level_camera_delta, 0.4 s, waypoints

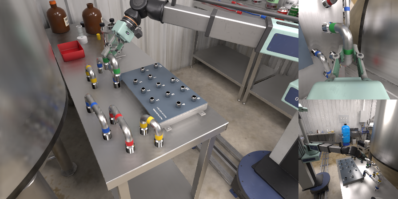R -168 361 712, -56 64 -53, -54 -77 -35, 23. Base. Camera 556, -2 64 77, 100 2 0

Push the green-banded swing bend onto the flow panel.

R564507551500558500477 B500500500
